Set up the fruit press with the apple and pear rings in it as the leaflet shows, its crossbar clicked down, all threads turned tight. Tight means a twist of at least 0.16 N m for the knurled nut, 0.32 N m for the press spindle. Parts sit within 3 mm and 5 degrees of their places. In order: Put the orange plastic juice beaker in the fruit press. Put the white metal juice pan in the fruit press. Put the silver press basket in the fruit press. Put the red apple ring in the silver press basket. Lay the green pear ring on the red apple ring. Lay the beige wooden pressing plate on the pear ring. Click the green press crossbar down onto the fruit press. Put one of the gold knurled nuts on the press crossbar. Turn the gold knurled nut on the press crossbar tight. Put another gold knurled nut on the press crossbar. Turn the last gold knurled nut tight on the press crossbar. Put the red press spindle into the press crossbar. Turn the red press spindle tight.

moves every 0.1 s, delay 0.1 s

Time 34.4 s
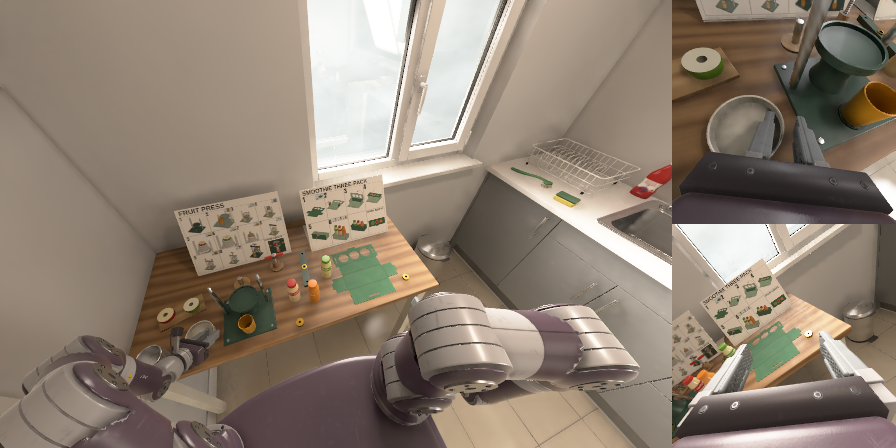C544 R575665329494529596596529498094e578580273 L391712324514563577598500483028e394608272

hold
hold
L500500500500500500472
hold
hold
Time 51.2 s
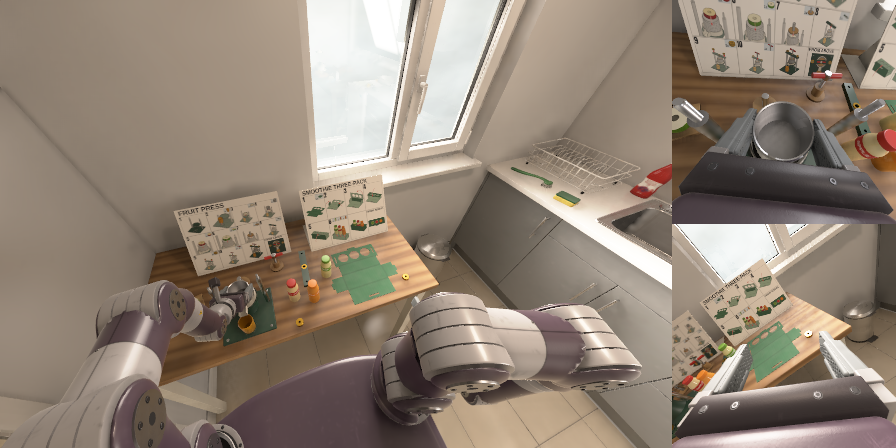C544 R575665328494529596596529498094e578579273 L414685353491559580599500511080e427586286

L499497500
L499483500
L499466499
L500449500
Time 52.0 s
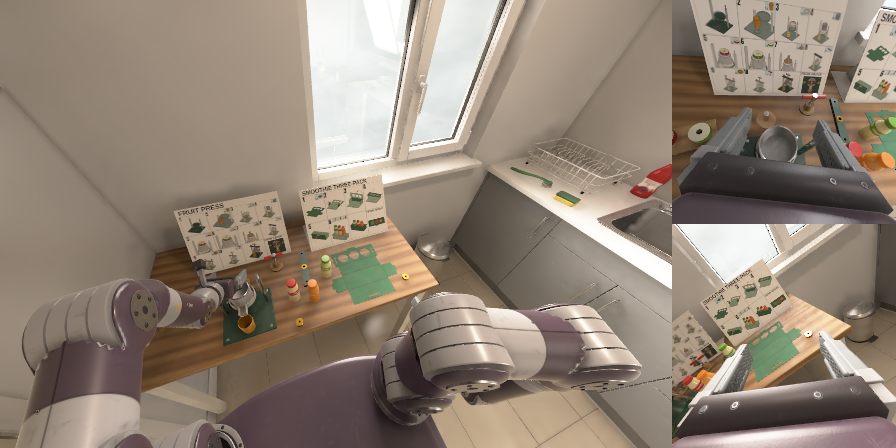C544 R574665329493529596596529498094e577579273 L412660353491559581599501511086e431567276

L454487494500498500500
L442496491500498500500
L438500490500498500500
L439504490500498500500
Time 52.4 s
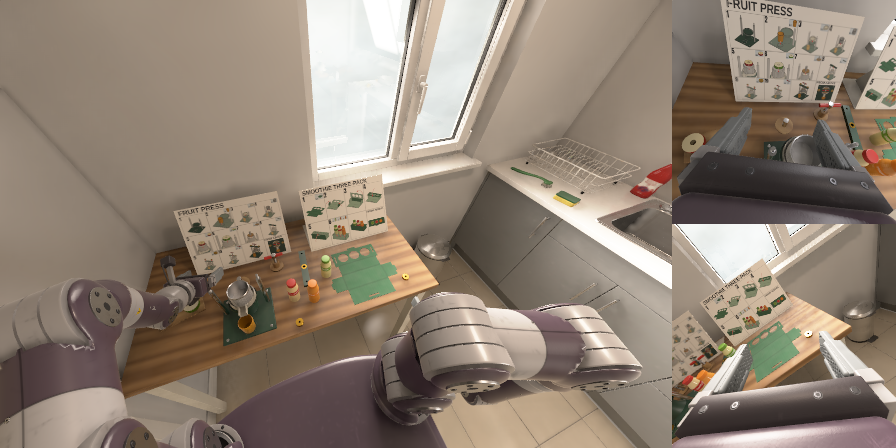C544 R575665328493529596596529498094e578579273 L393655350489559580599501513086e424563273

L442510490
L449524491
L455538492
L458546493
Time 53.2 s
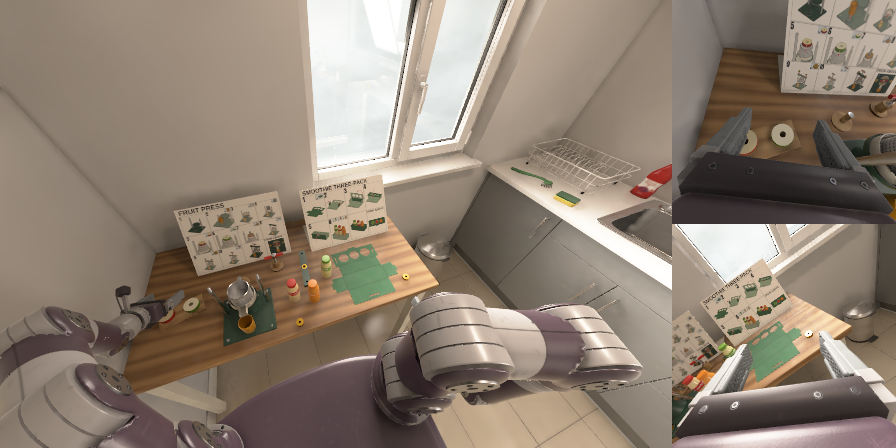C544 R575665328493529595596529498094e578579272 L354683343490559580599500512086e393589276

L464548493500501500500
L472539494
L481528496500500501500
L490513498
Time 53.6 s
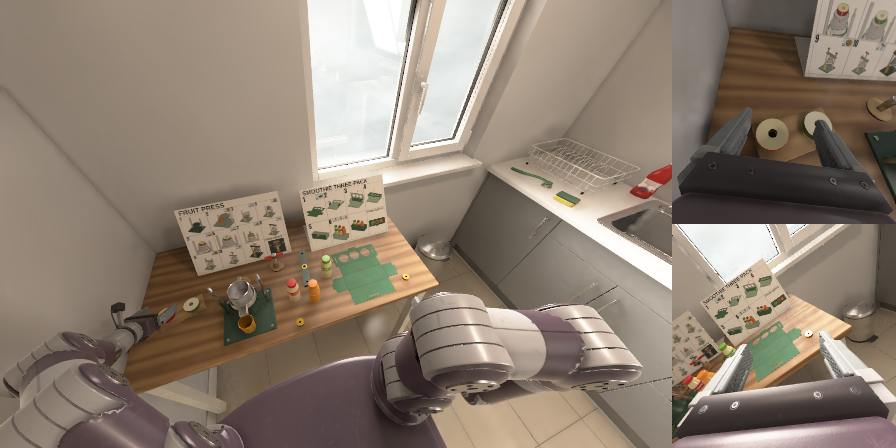C544 R575665328493529595596529498094e579579272 L341701341492559581599499510086e383610275

hold
L501499501
hold
L500500501500500500486
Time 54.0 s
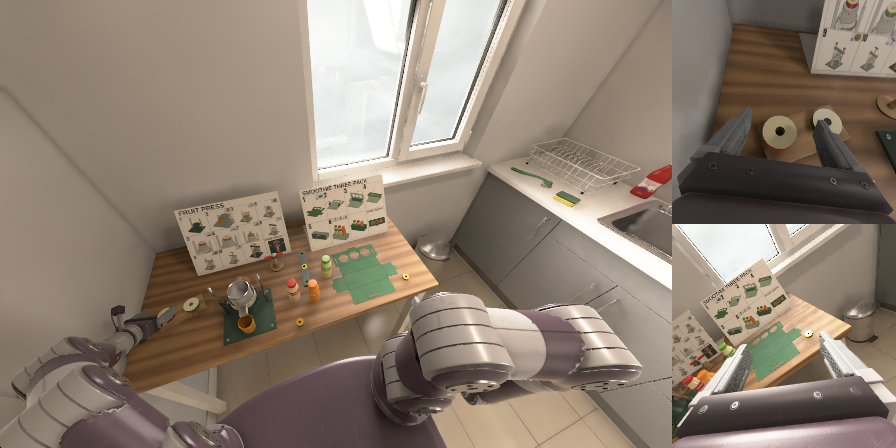C544 R575665329494529596596529498094e578579273 L339704341492559581599500511086e381615275

L499503504
L499508507
L500513507
L500515505
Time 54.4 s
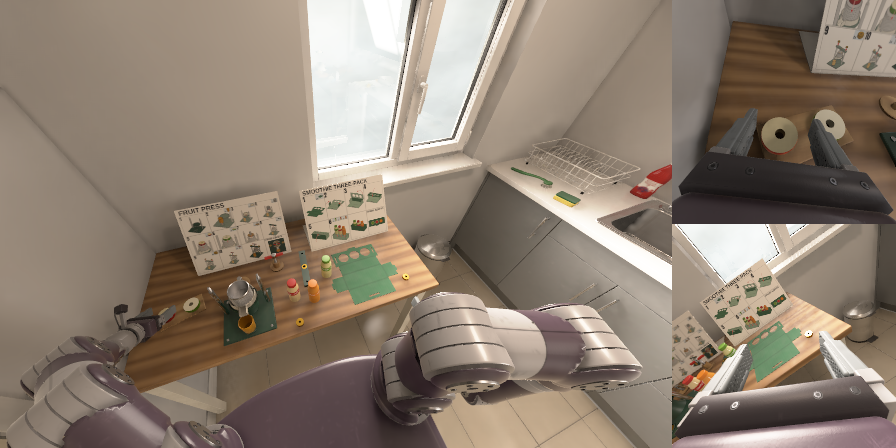C544 R575665329494529596596529498094e578579273 L339706343492559581599500510072e381618276

L500515502
L500511500
hold
hold
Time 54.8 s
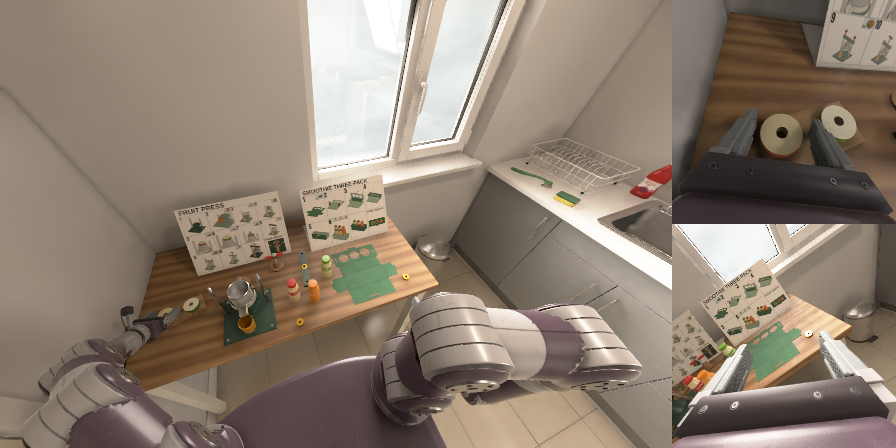C544 R575665328494529595596529498094e578579272 L339712344492559580599500510072e382624276

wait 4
L501499499
hold
hold
hold
L501499500500500501478
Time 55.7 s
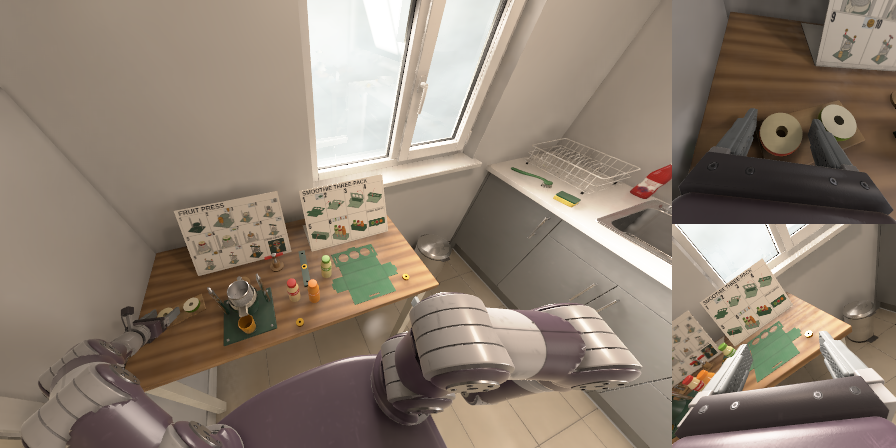C544 R575665328494529596596529498094e578579273 L339712344492559580599500511072e382624276

hold
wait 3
L501499499500500500492
hold
hold
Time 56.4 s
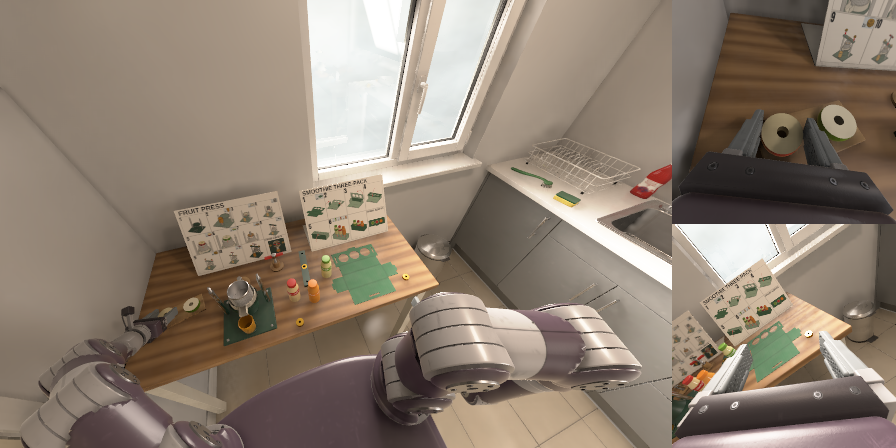C544 R575665328494529596596529498094e578579273 L339712344491559580599501511056e382624276

hold
L501482500
L503464500
L514451502500500500500
L527447504
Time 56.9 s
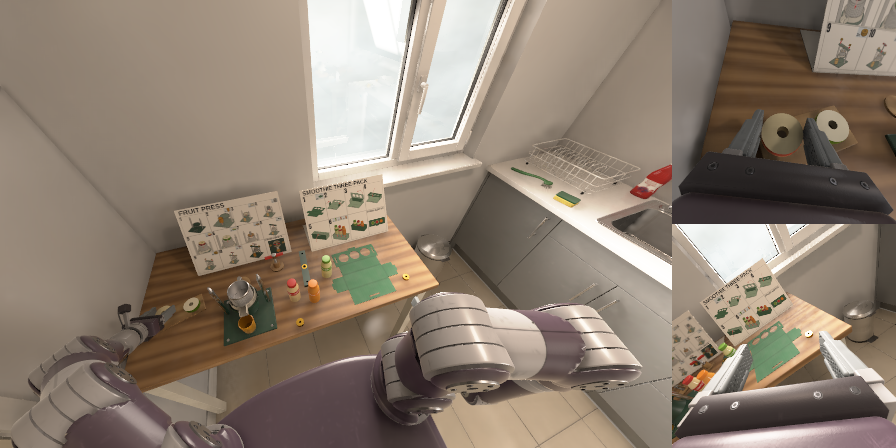C544 R575665328494529596596529498094e578579272 L339705343490559580599501511056e382617276

L538446505500500499500
L543448506500500499500
L546451506
L546451506
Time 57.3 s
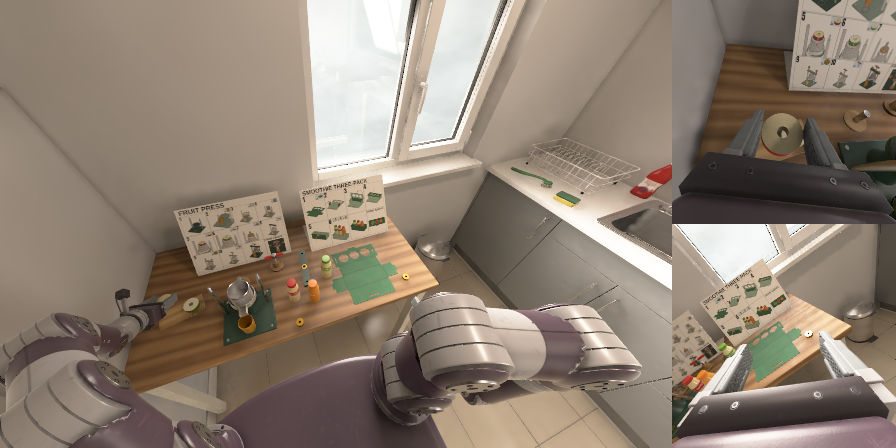C544 R575665329494529596596529498094e578579273 L353684345489559580599501513056e391593277

L546452506
L547453507
L548457507500502499500
L550463507500503499500
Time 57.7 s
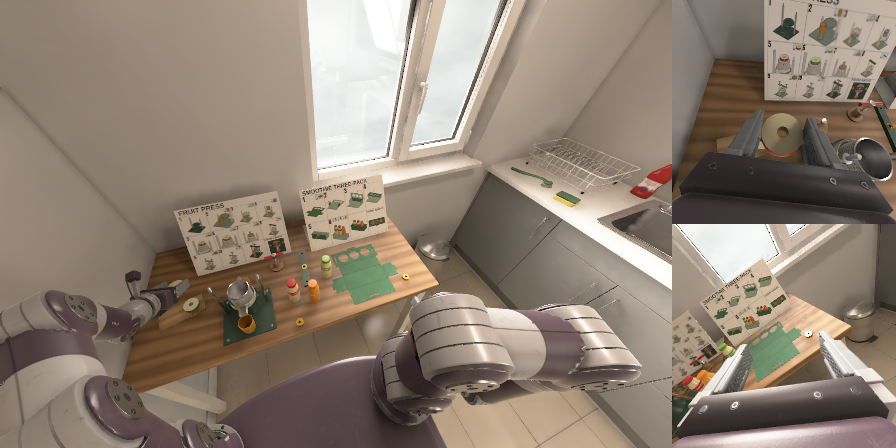C544 R575665329494529596596529498094e578579273 L371665347489559580599501513056e407573275

L556477507501504499500
L562492508501504500500
L565505508500504500500
Re499500500 L562514508500504499500e525504507
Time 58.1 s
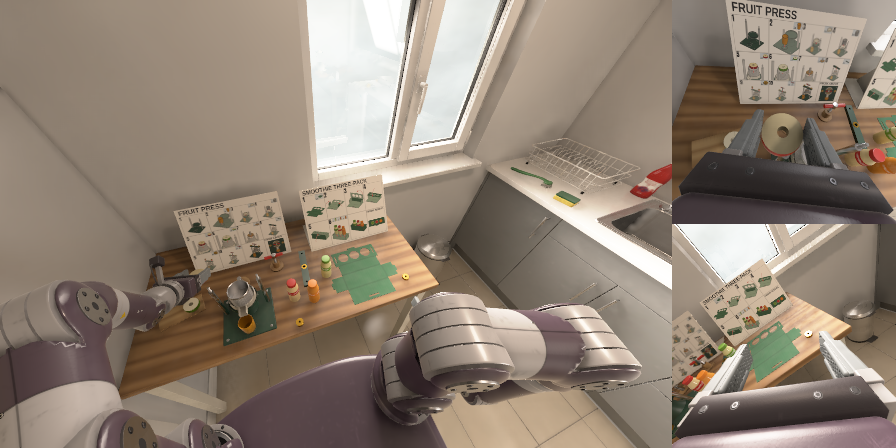C544 R575665329494529596596529498094e578579273 L394655350492558581600501509056e422564273

L546527506500504499500
L527539503
L512539501500502500500
L504532499
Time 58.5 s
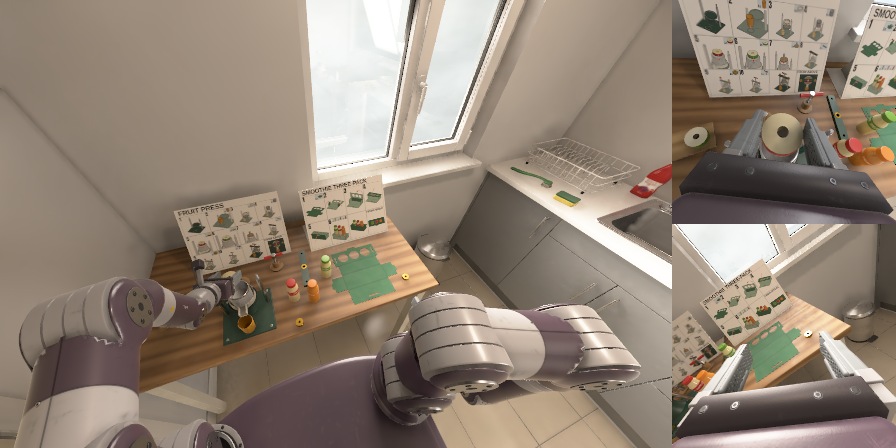C544 R574665329494529596596529498094e577579273 L413665353496559581600500505056e428570278

L501518499
L500506499
hold
hold
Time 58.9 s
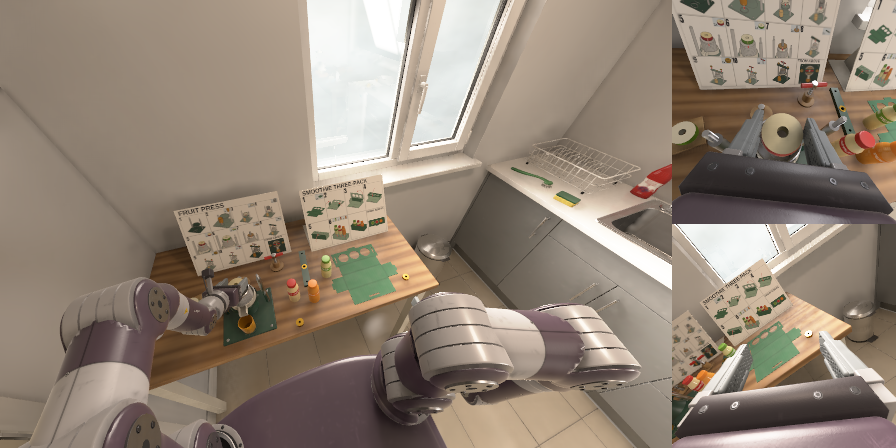C544 R575665328494529595596529498094e578579272 L415674353497559581600500504056e428576281

hold
L499500499
L499502499
L498506499
L498508500
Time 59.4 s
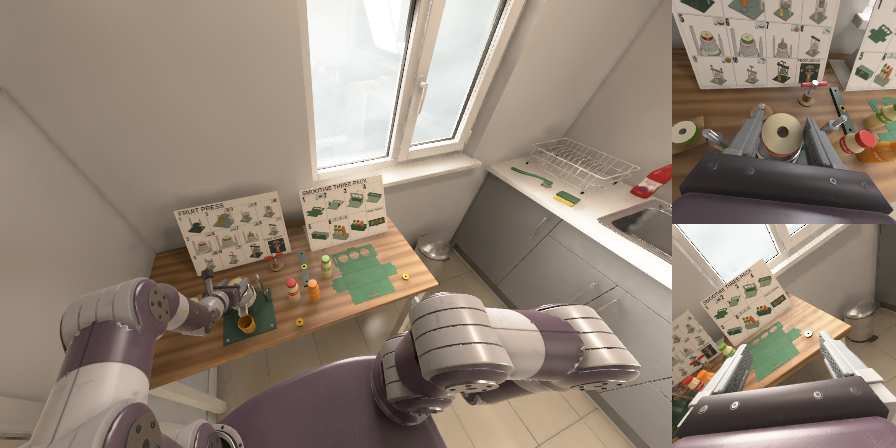C544 R575665328494529596596529498094e577579272 L414674353497559581600500504056e427576281

L498508500
L499507499
L499504499
L500502500
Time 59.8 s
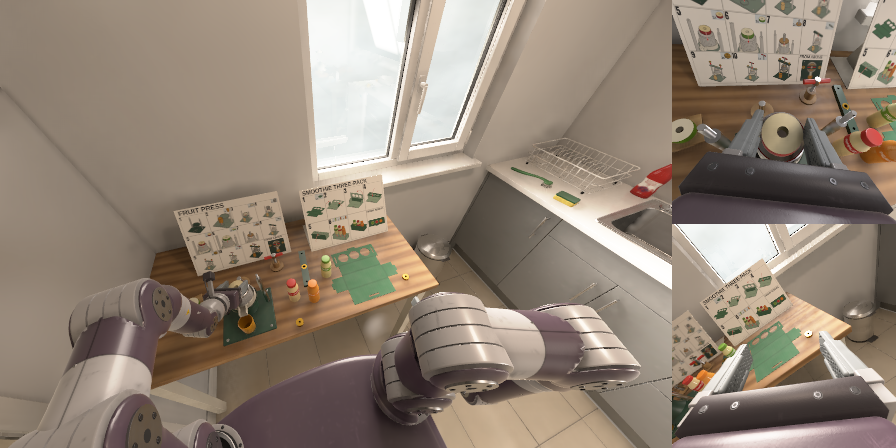C544 R575665328494529595596529498094e578579272 L414678353497559581600500504056e426579283

hold
hold
hold
L499499499500500500512
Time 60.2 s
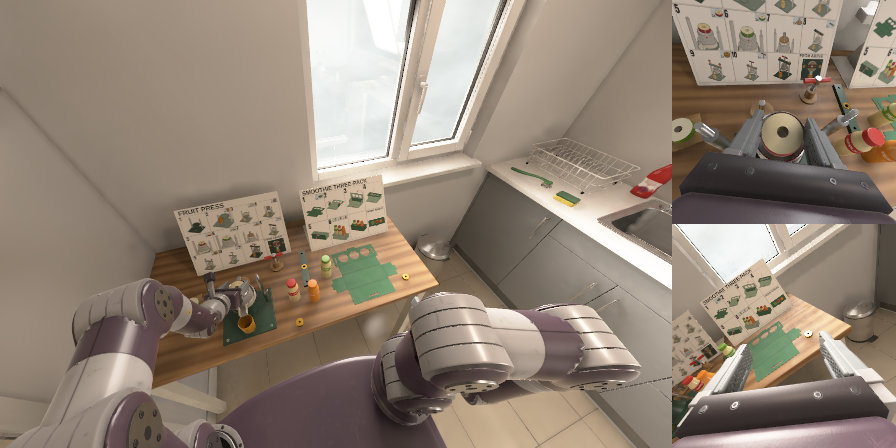C544 R575665328494529595596529498094e577579272 L414678353497559581600500504056e426580283

hold
hold
hold
L500500500
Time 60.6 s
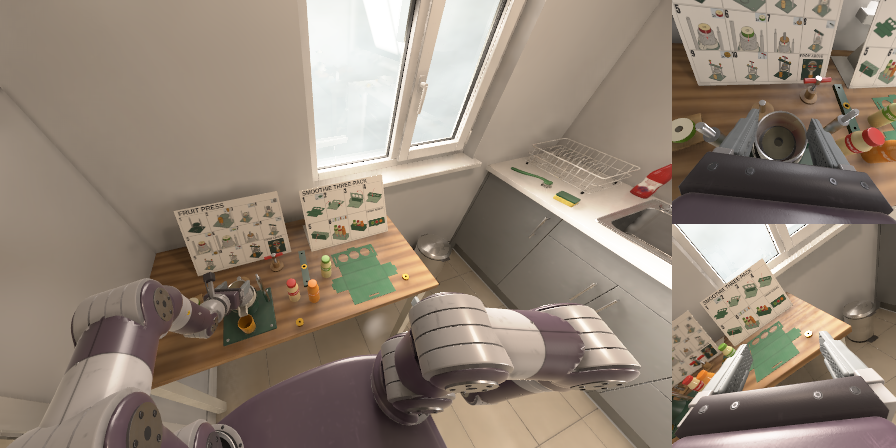C544 R575665328494529596596529498094e577579273 L414678353496559581600501504068e426580283

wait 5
L499500499
hold
hold
hold
L500482499
L499464499
L496455500
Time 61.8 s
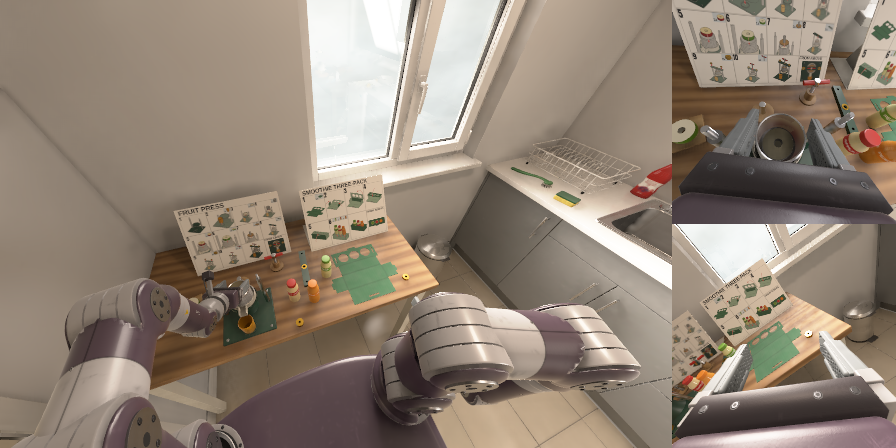C545 R575665328494529595596529498094e578579272 L414674353496559581600501504068e427578282

L490457500
L475468499500499500500
L458480499500498499500
L444491499
